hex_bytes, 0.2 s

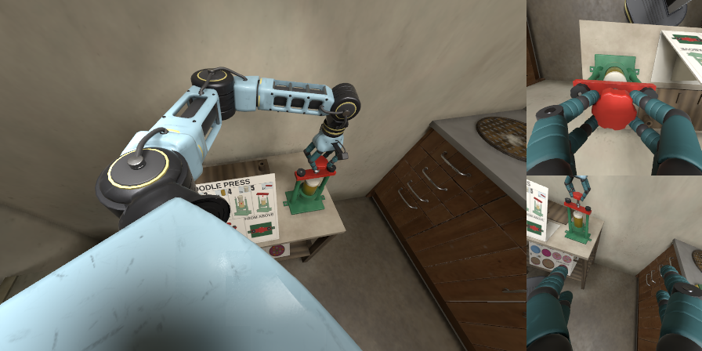R 522 302 -58, -11 58 81, 89 -30 34, 112, tips 19 -66 131, 19 66 131, -19 66 131, -19 -66 131. L 193 463 390, 0 100 0, -97 0 -22, 35, tips 19 26 130, 19 -26 130, -19 -26 130, -19 26 131. Base. Head 49 54. Camera 754, 0 81 58, 100 0 0

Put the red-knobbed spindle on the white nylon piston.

800800800800800800000800800800800800800800800800800800800800800800802802809D0480080080080080080D80080080D800800800800800800800800
